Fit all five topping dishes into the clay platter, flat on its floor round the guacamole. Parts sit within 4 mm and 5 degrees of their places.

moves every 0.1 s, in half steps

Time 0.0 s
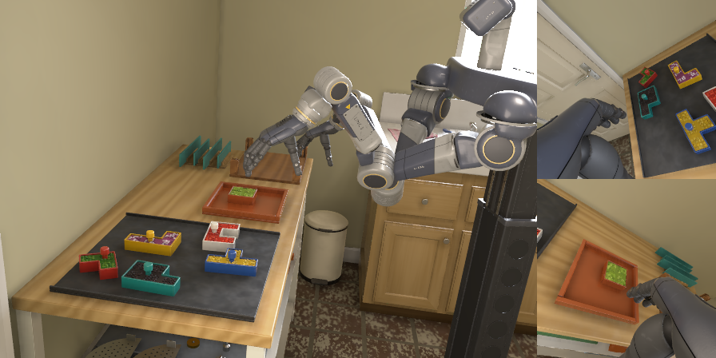C519 R543627664497600499409497542096t515488623i521606624m504606625r487607622l472604602e592624601 L509597542500600500599500510096t515512623i521394624m504394625r487393622l472396602e576602573

R502498499 L502498499
hold
Ri501500500r500489501l500498501
Ri502500500m501500500r500458494l502476507
Ri502500500m502500500r502437467l506446496
Rm502500500r503450448l507439468
Rl505462455
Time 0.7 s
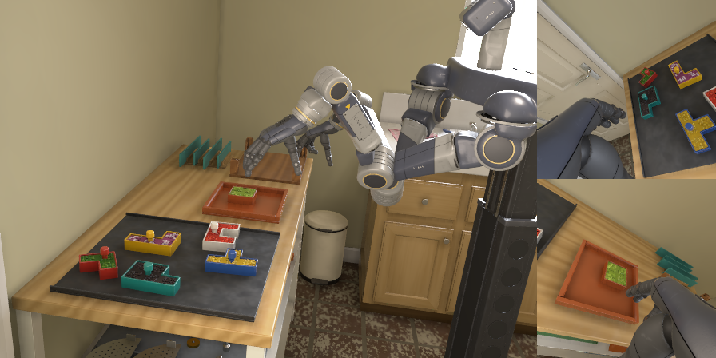C519 R543627663497600499409497542096t515488623i523605624m505606625r488550602l476562605e592624601 L508597542500600500599500510096t515512623i521394624m504394625r487393622l472396602e576602573

Rl501489465
Rl500500486
Rr500501495l501500495
Rl501501496 B503501504
Rl500501497 B510502515
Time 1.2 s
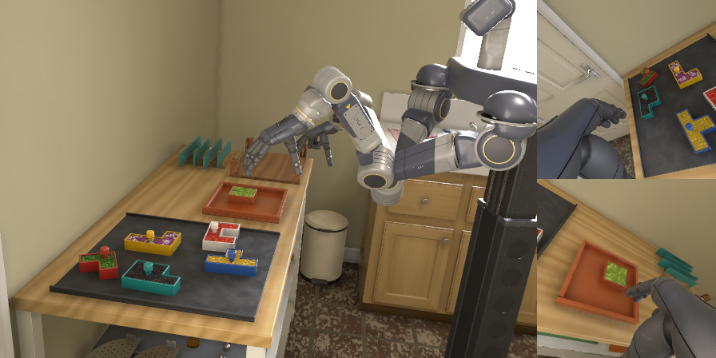C519 R543627663496600498409497542096t515488623i523606624m506606625r490540567l479538561e591624600 L509597541500600500599500511096t515512623i521394624m504394625r487393622l472396602e576602573

Rr500500499l500501499 B519504530
B528507544
B536509555
L498504492 B541511563
B544512568
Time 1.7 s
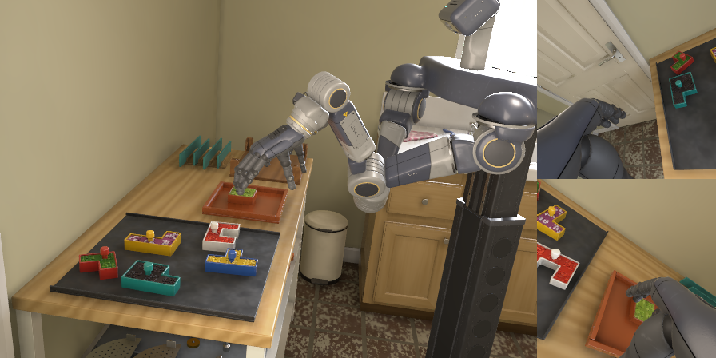C519 R520627641497600498404497527096t515488623i523606624m506606625r490541566l479539560e575624583 L505597515500600500597500526096t515512623i521394624m504394625r487393622l472396602e565602553

R506498499 B545512569
B543511568
B540511563
B535510556
B529507545
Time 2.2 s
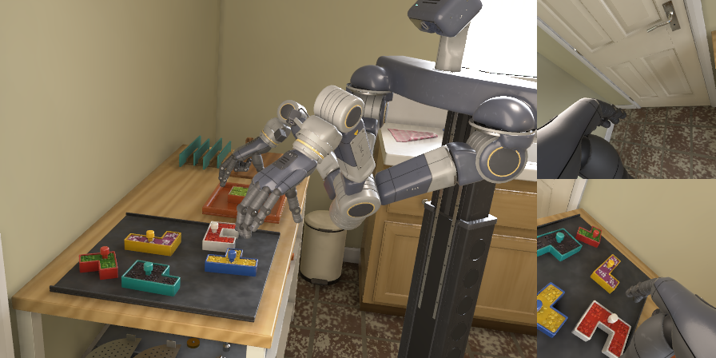C519 R488628591498600497400498500096t515488623i523606624m506606625r490541566l479539560e559624555 L508598466500600500586500551096t515512623i521394624m504394625r487393622l472396602e556602523

B520505532
B511503518
hold
hold
hold
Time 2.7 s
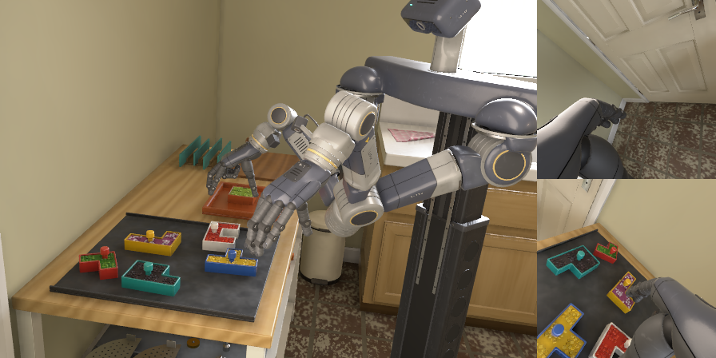C519 R484627579498600497400497493096t515488623i523606624m506606625r490541566l479539560e556624547 L512597455500600500582500557096t515512623i521394624m504394625r487393622l472396602e555602515

hold
hold
hold
hold
hold
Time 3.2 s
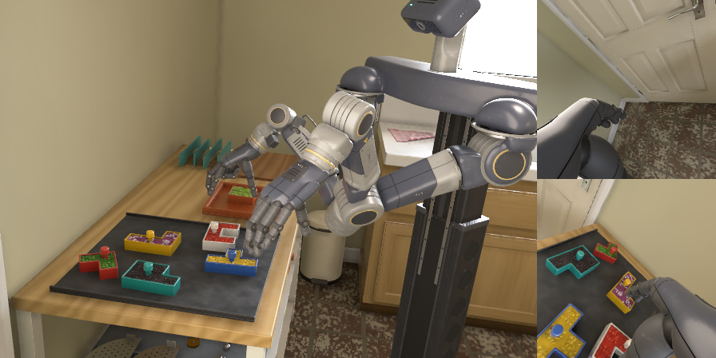C519 R483627579498600497400498493096t515488623i523606624m506606625r490541566l479539560e556624547 L511598455500600500582500557096t515512623i521394624m504394625r487393622l472396602e555602515

hold
hold
R502504499 L502504499
R502516499e500516500 L502516499e499516498
R503530501e497532499 L503532501e499532498
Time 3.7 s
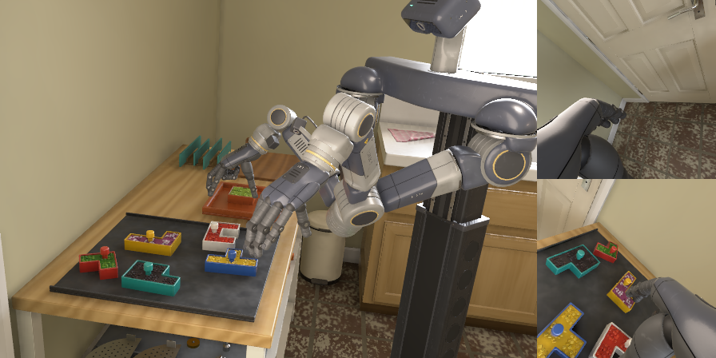C519 R483629579498600497400497493096t515488623i523606624m506606625r490541566l479539560e557626547 L511599455500600500582500557096t515512623i521394624m504394625r487393622l472396602e556603515

R501540502e498542501 L503540501e500542500
R501540502e500542500 L501540502e499540498
R503534501e496536497 L503532501e499534498
R503516501e496520497 L503516501e498518496
R503502501e497504499
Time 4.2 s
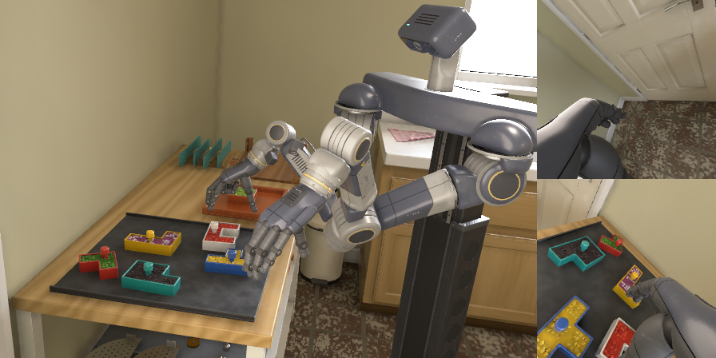C519 R483639579498600497400498493096t515488623i523606624m506606625r490541566l479539560e556635547 L511609455500600500582500557096t515512623i521394624m504394625r487393622l472396602e555613515

hold
R503500501
hold
hold
R500500500
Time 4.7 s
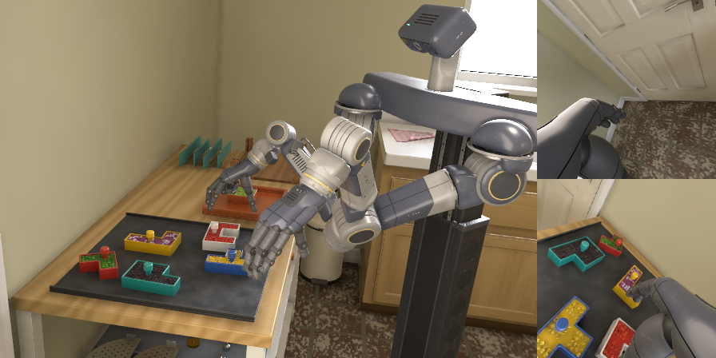C519 R483638579498600497400497493096t515488623i523606624m506606625r490541566l479539560e556635547 L511609455500600500582500557096t515512623i521394624m504394625r487393622l472396602e555613515

R492500497497500499500
R478500491493498499500e479496499
R464502486491498500500e469496504
R450502484487498500500e460494504
R438500481484496499500e447492506
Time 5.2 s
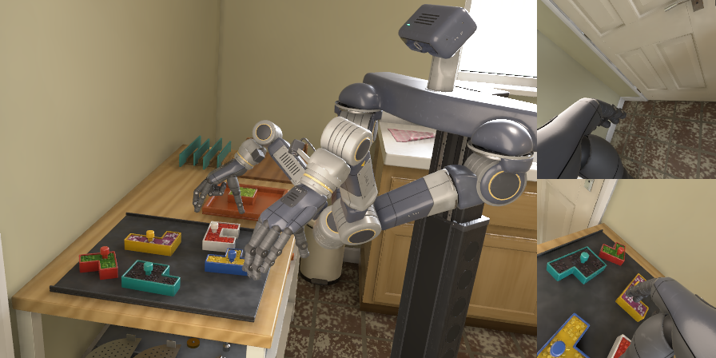C519 R473639575499599488400498492096t515488623i523606624m506606625r490541566l479539560e549634547 L511609455500600500582500557096t515512623i521394624m504394625r487393622l472396602e555613515

R430500483481496498500e439490512
R422498487478498500500e434490519
R418496491476498501500e429490528
R417494498475498499500e425488534
R419490508472500498500e426486540
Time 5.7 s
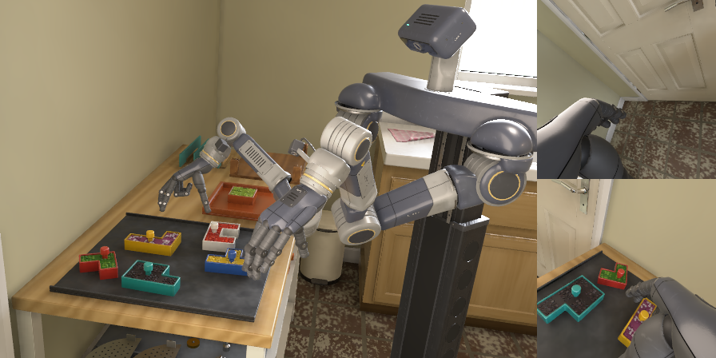C519 R451638572502594467401499489096t515488623i523606624m506606625r490541566l479539560e530630553 L511609455500600500582500557096t515512623i521394624m504394625r487393622l472396602e555613515

R424490517472500498500e430486547
R429488523475500499500e434486552
R436488529475500499500e442488555
R447488532477502498500e451488555
R457490534481502498500e460490551
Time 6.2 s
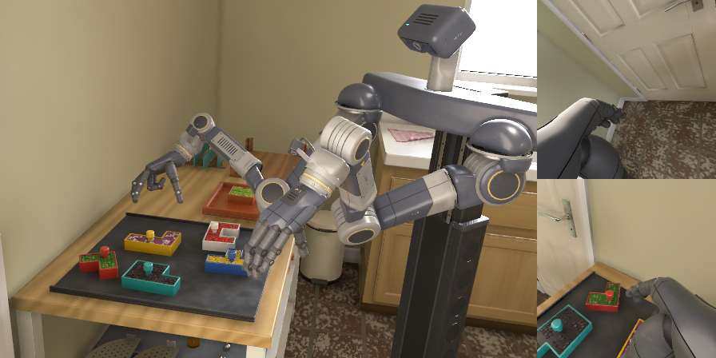C519 R432635578505584446401499490096t515488623i523606624m506606625r490541566l479539560e512626568 L511609455500600500582500557096t515512623i521394624m504394625r487393622l472396602e555613515

R467490532483502497500e468492544
R477492527486502498500e478494537
R485494520491502500500e486496527
R494494510494502501500e492498515
R499496503
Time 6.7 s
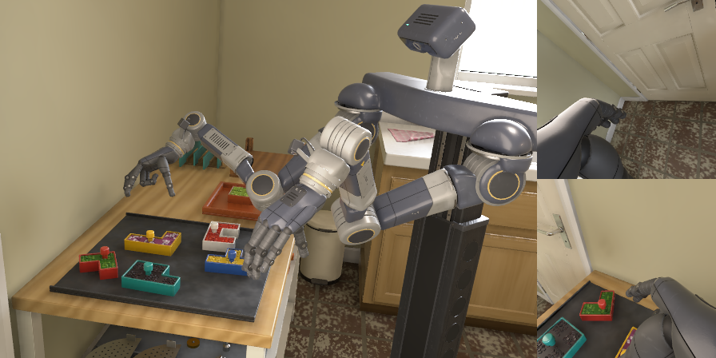C519 R427634584506578438400500491096t515488623i523606624m506606625r490541566l479539560e506625577 L511609455500600500582500557096t515512623i521394624m504394625r487393622l472396602e555613515

hold
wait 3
R504498500
R506496499
R506496499
hold
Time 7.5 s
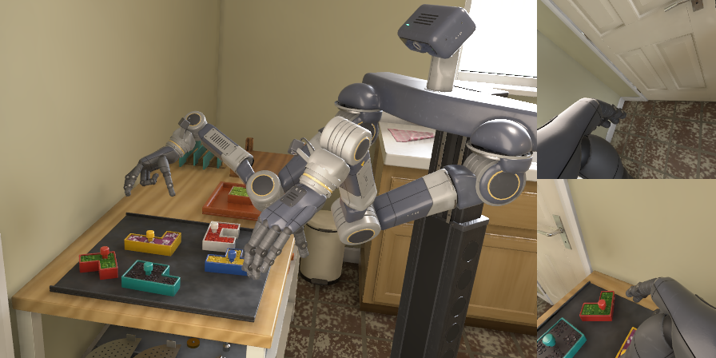C519 R427633584505578438400500491096t515488623i523606624m506606625r490541566l479539560e506625577 L511609455500600500582500557096t515512623i521394624m504394625r487393622l472396602e555613515

hold
R504506500t500503501i500494501m500497500 L510500488500498500500
R504514500t500511501i500485501m500488500 L515500477500494500500
R504518498t500512501i501486501m500488500 L521498470500492500500
R504518498t500513500i501489500m500488500 L524498466500492500500
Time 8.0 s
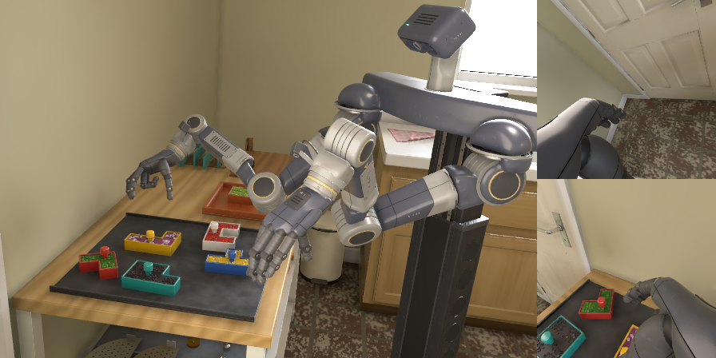C519 R427636584505578438400500491087t515495625i523594626m506599625r490541566l479539560e507626577 L513609452500600500581500559096t515512623i521394624m504394625r487393622l472396602e555613513

R502522499t500511500i500489500m500488500 L526500463500490500500
R502528499t500513500i500489500m500488500 L529500459500488500500
R504534498t500514500i500489500m500488500 L533498457500488500500
R504536498t500511500i500495500m500489500 L533498457500488500500
R503532501t500503500i500495500m500495500 L535500457500488500500
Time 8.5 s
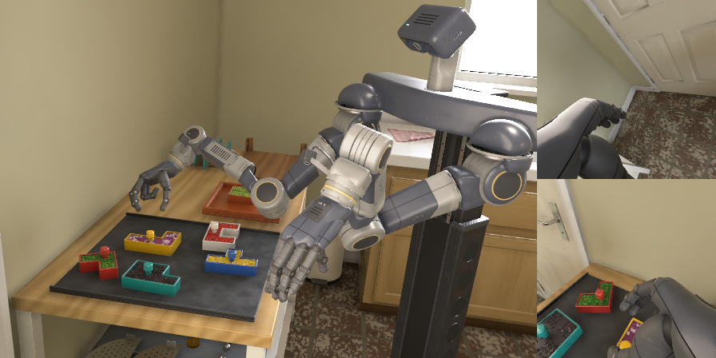C519 R427644583506578438400500491049t515515624i524578626m506580625r490541566l479539560e510630578 L520609441500600500574500567096t515512623i521394624m504394625r487393622l472396602e556612506

R503530501t500502500m500496500 L535500458500488500500e501494479
R504528500502500499500 L534500461498490501500
R504528498t500511499i499494499m500494499r500500498l500500498 L534498464498490501500
R502524499t500502500i500498500m500499500r500499500l500500499 L533500466500490500500
R502520499i500501500l500500501 L532500469500490500500
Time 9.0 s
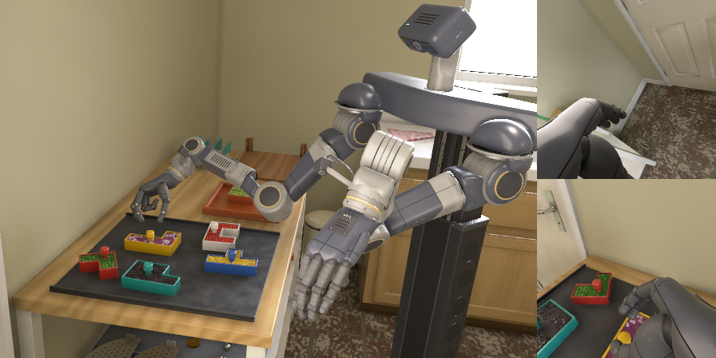C519 R427653584506579439400501491033t515523624i523571625m506572625r490540565l479539559e512633578 L530609429500600500566500575096t515512623i521394624m504394625r487393622l472396602e556611500

R504516500r500500501l500500501 L527500473500492500500
R504512500 L523498480500494500500
R503510501 L514498489500496500500
R503510501
R503506501
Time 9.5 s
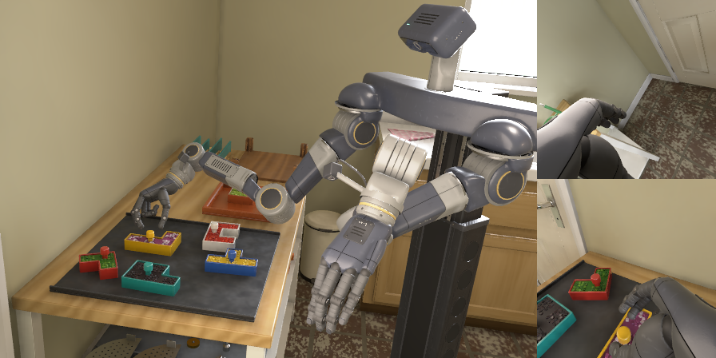C519 R427657584506579439400501491039t515520624i524574625m506574625r490540566l479539560e513634579 L534609425500600500562500578096t515512623i521394624m504394625r487393622l472396602e557611497

hold
R502498499
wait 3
L504498500
hold
hold
L504500500
hold
hold
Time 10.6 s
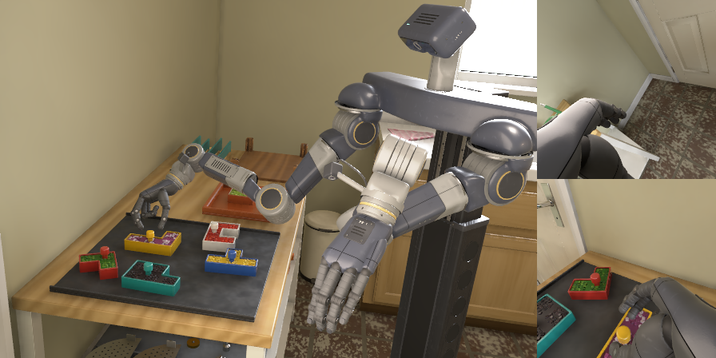C519 R427658584506579439400501491039t515520624i524574625m506574625r490540566l479539560e513634579 L534609425500600500562500578096t515512623i521394624m504394625r487393622l472396602e557611497

R501510502t500506500i500495500m500495500
R501522502499500503500
R501524502t500506500i500495500m500495500
R503520501t500505500i500495500m500495500
R503514501500500500500t500504500i500495500m500495500
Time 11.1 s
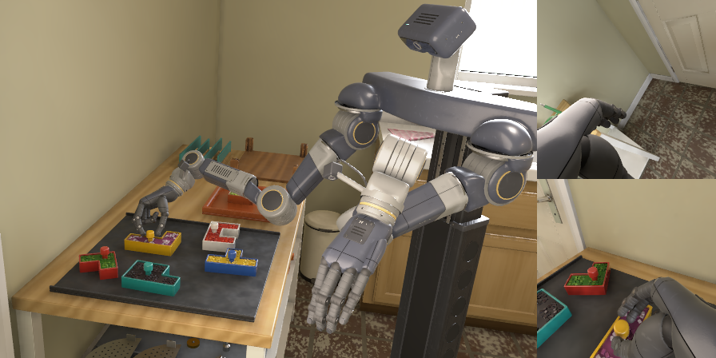C519 R427664584505578438400500491024t515527624i524567626m506567625r490540566l479539560e515635580 L534609425500600500562500578096t515512623i521394624m504394625r487393622l472396602e557611497

R503510501t500504500i500494500m500495500
Rt500504500i500494500m500495500
Rt500504500i500494500m500495500
Rt500499500i500499500m500495500
Rt500506498i499496498m500498498
Rt501518494i498491496m500494496r500500497l500500498
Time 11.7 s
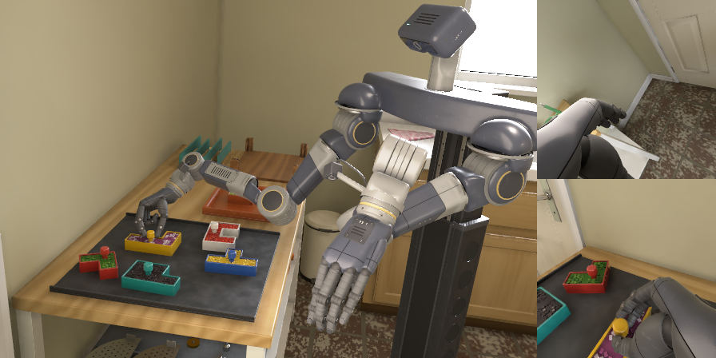C519 R427665584505578438400500491018t515528625i524562626m506561626r490540566l479539560e515636580 L534609425500600500562500578096t515512623i521394624m504394625r487393622l472396602e557611497

Rt502527490i498488496m500490495l501500497
Rt502521493i499490497m500492497r500500497
Rr500500497l501501497
Rr500500497
Rr500500497l500500498
Rr500500497l500500498
hold
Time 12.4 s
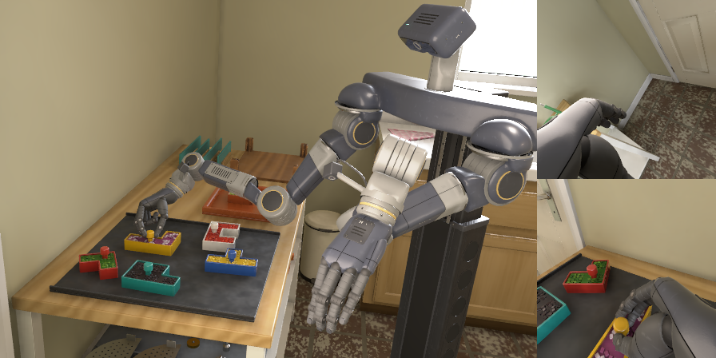C519 R427665584505578438400500491015t515531624i525561625m507561625r491540560l479540555e515636580 L534609425500600500562500578096t515512623i521394624m504394625r487393622l472396602e557611497

Rr500501498l502499502
hold
Rl501499503
Rl501498503
hold
hold
Rm499491496l502499502
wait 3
R504486498
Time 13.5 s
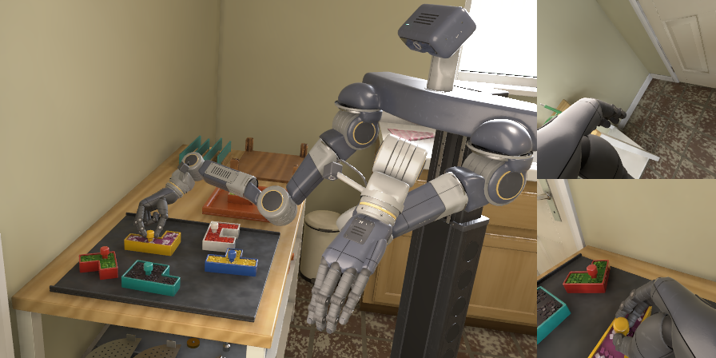C519 R427665584505578438400500491015t515531624i525561625m506561625r491541558l481536559e515636580 L534609425500600500562500578096t515512623i521394624m504394625r487393622l472396602e557611497

R504472498
R502456499e487484491
R503448501
R504464500
hold
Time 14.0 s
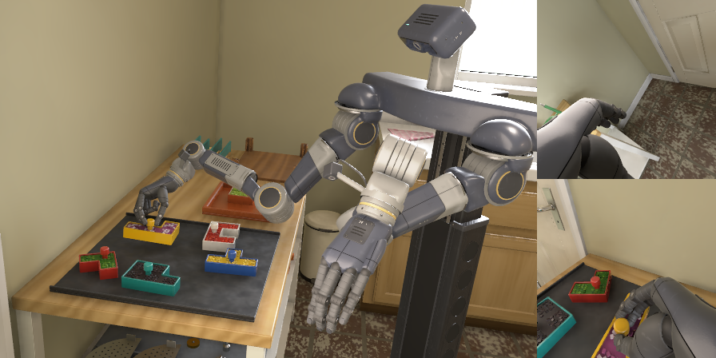C519 R427656584505579438400500491014t514531624i525560625m506561625r491541558l481536559e513633578 L534609425500600500562500578096t515512623i521394624m504394625r487393622l472396602e557611497

hold
hold
R502476504503502496500
R506454508505504491500
R515442526506514488500
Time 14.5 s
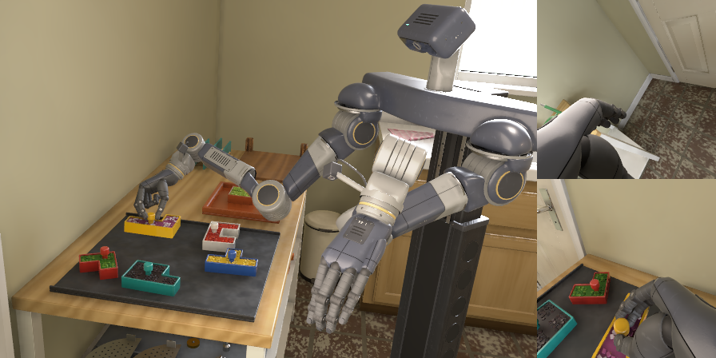C519 R428650585507580440400504494014t514531624i525560625m506561625r491541558l481536559e511631578 L534609425500600500562500578096t515512623i521394624m504394625r487393622l472396602e557611497

R524444544506524488500
R532458558503530492500
R537472567501534497500
R538486568500536500500
R537494567500536500500e515514495
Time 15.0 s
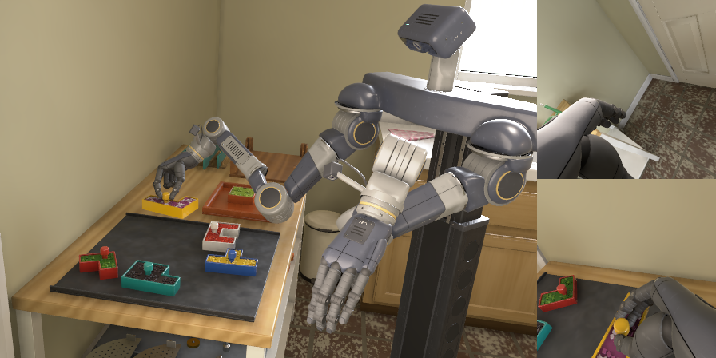C519 R435642601493581441403508522014t513531624i525560625m506561625r491541558l481536559e513633578 L534609425500600500562500578096t515512623i521394624m504394625r487393622l472396602e557611497

R537496567500536500500e513512496
R537496567500536500500e513512500
R537496567502534499500e512512501
R537498567501534497500
R537496567500536500500
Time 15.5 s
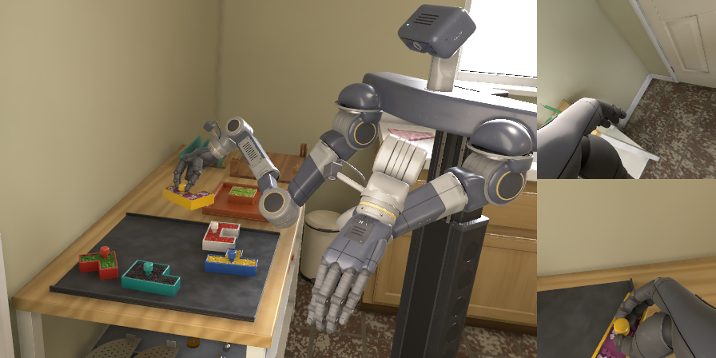C519 R444642622472581448418509557014t513531624i525560625m506561625r491541558l481536559e516636578 L534609425500600500562500578096t515512623i521394624m504394625r487393622l472396602e557611497

R537496567500536500500
R537496567500536500500
R537498567500536500500
R536498565500536500500
R536496565500536500500
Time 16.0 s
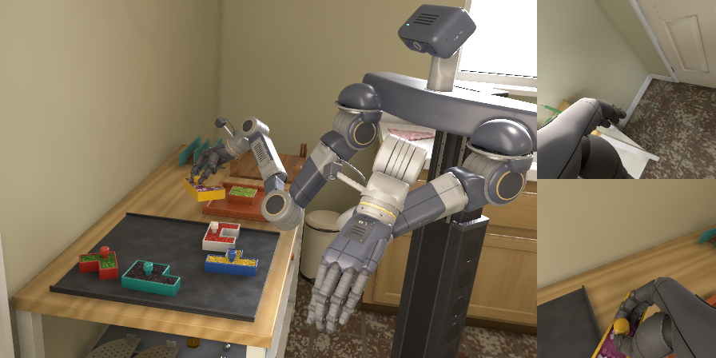C519 R453642641455580461443509582014t513531624i525560625m506561625r491541558l481536559e518639580 L534609425500600500562500578096t515512623i521394624m504394625r487393622l472396602e557611497

R536496565502536499500e496496500
R536498565502536499500
R536498565500536500500
R536502565500536500500
R536508565500536500500
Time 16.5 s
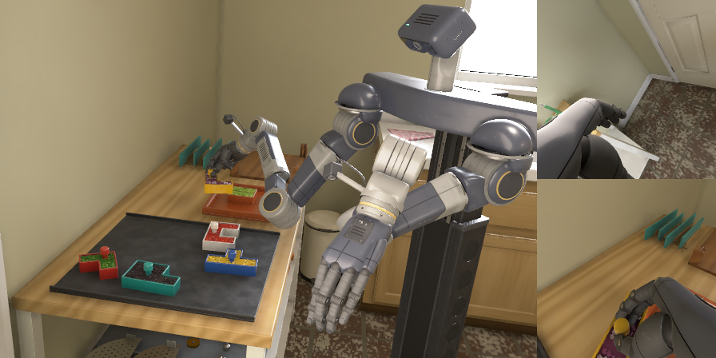C519 R462643660445581479475508596014t513531624i525560625m506561625r491541558l481536559e517638581 L534609425500600500562500578096t515512623i521394624m504394625r487393622l472396602e557611497

R534518561500536500500
R529530550500530500500
R523540538500522500500
R515538522500512500500
R506528508500506500500
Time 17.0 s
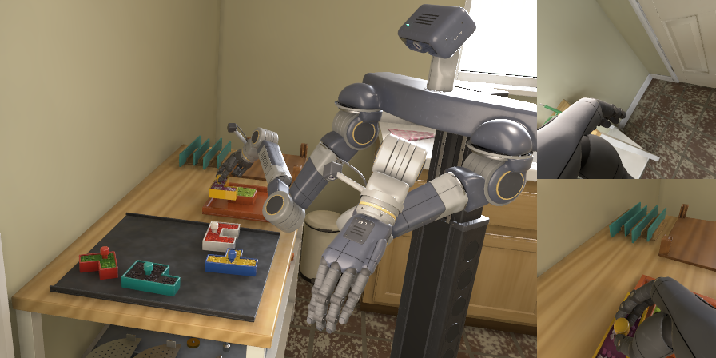C519 R467653672441580490496509600014t513531624i525560625m506561625r491541558l481536559e520641582 L534609425500600500562500578096t515512623i521394624m504394625r487393622l472396602e557611497

R503514501
R504502498
hold
hold
R504502500502502499500
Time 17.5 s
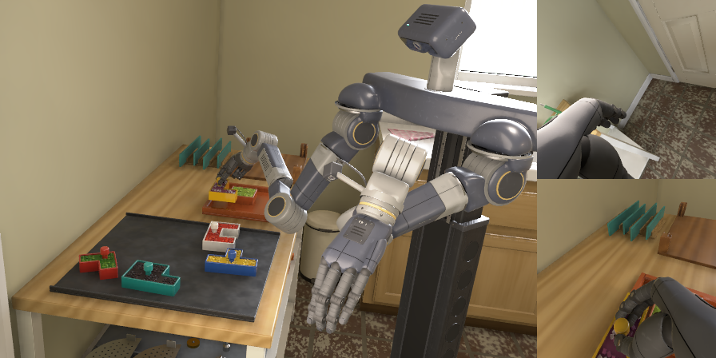C519 R467654672442581491496509600014t513531624i525560625m506561625r491541558l481536559e521642582 L534609425500600500562500578096t515512623i521394624m504394625r487393622l472396602e557611497

R506508499504504498500
R505512497
R503510496
R502512499
R503512501498502501500
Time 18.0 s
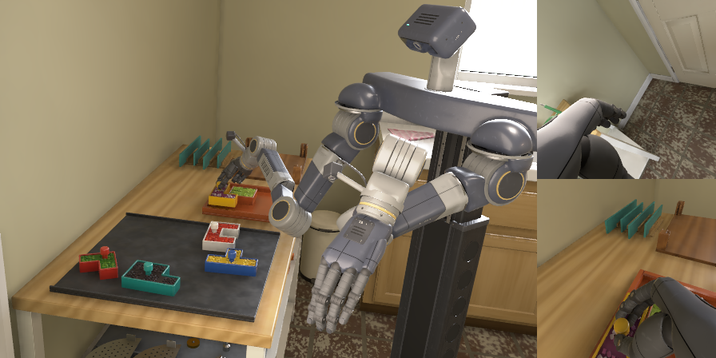C519 R468658672442581493499507600014t513531624i525560625m506561625r491541558l481536559e524643580 L534609425500600500562500578096t515512623i521394624m504394625r487393622l472396602e557611497

R504514500
R504518498
R504518498
R504516500
R504510500
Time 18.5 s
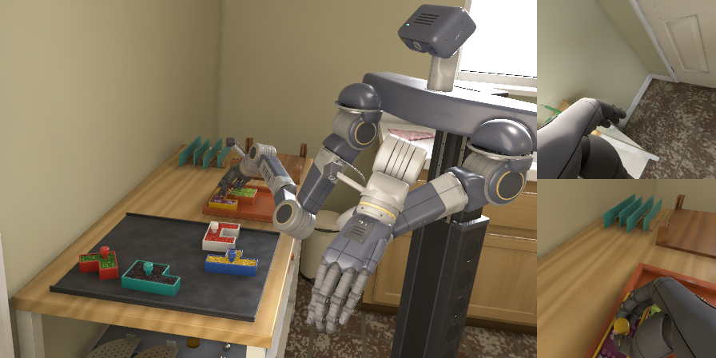C519 R468663672442581493499508600014t513531624i525560625m506561625r491541558l481536559e527645580 L534609425500600500562500578096t515512623i521394624m504394625r487393622l472396602e557611497

R502504499e501498493
Re497498495
R502498499500500500500
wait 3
Rt503515495i499493497m500493497l500499502
Rt501505499i499498499m500498499l500500501
Rt500499500i500501500m500501500l500500499
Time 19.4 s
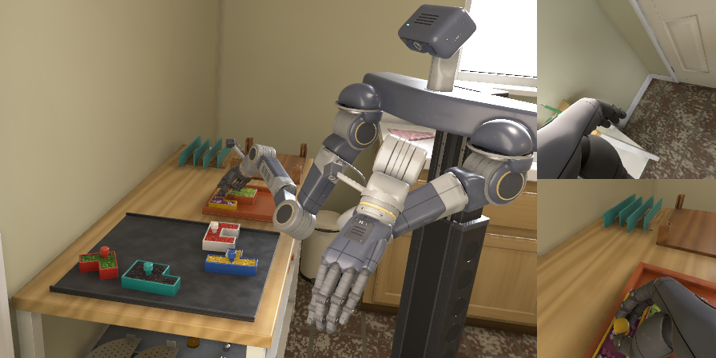C519 R468664672442581493499507600015t513531624i525560625m506561625r491541558l481535560e527645580 L534609425500600500562500578096t515512623i521394624m504394625r487393622l472396602e557611497

R504492498t500498500i500502500m500502500l500501499
R503478496t500497500i500503500m500503500
R498462492501496502500t500496500i500504500m500504500
R491448473501486502500t501491500i500511500m500511500r500499504l500501500
R484440452500478500500i499510500m500511499
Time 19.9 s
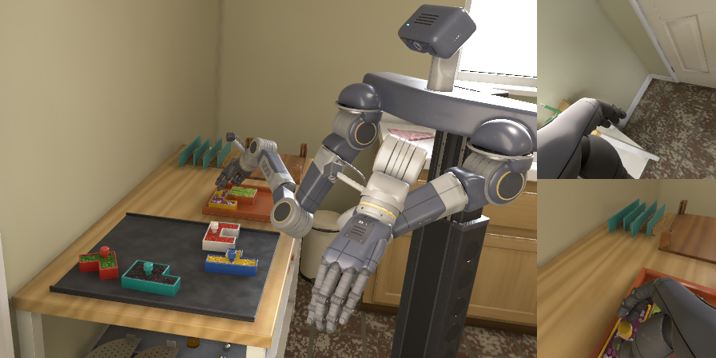C519 R467657669442581491495507600028t513525624i525567625m506569625r491541559l480536559e525644579 L534609425500600500562500578096t515512623i521394624m504394625r487393622l472396602e557611497

R475452434500472500500m500507500l500501500
R472470425503466501500t501498500m500501500r499500502l500501500
R473484422501464502500r499500502
R474492424501464502500l500501500e517504485
R474496424501464502500r500500502l500501500
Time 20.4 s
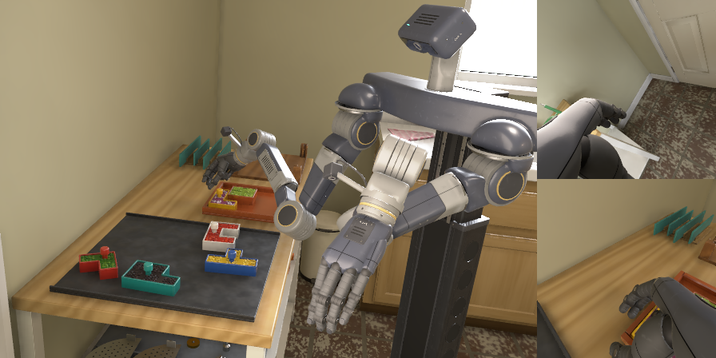C519 R459649648447581475464505593040t515520624i524574625m506574625r490540563l479538560e528644576 L534609425500600500562500578096t515512623i521394624m504394625r487393622l472396602e557611497

R475498421500464500500r500500502l500501500 L503498501
R476498423500464500500r500500502l500501500
R476498423499464503500
R476500423499464503500r500500501
R478498422501464502500
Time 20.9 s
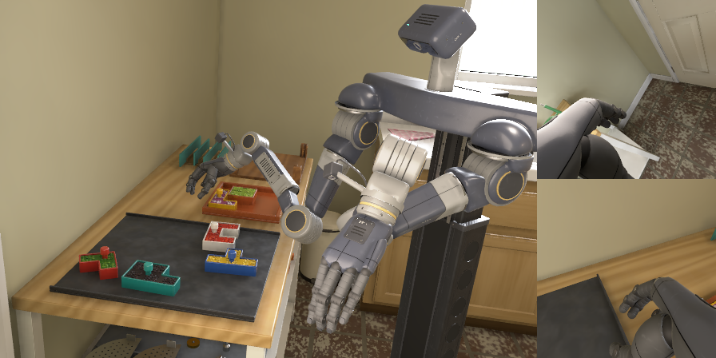C519 R452649625458580458434505575040t515520624i524574625m506574625r490540566l479539560e532646574 L534609425500600500562500578096t515512623i521394624m504394625r487393622l472396602e557611497

R478498422501464502500
R478500422499466503500
R479498421499466503500
R481498420498464501500
R482498422498464501500e488488488
